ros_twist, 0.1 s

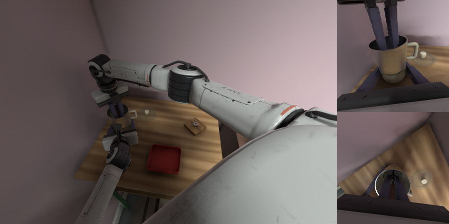R 619 -113 76, 0 0 -100, 8 -100 0, 17. L 618 -113 25, 86 -31 -40, -33 -94 0, 85. Base. Head -35 46. Camera 135 -47 561, 57 -40 -72, -58 -82 0

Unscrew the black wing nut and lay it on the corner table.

right_twist: {linear: {x: 0.000, y: 0.000, z: 0.000}, angular: {x: 0.00, y: 0.00, z: 1.88}}
right_gripper: {position: 0.000}
left_twist: {linear: {x: 0.000, y: 0.000, z: 0.000}, angular: {x: 0.00, y: 0.00, z: 0.00}}
left_gripper: {position: 0.075}
cmd_vel: {linear: {x: 0.000, y: 0.000}, angular: {z: 0.00}}
head: {pan: 0.00, tilt: 0.00}
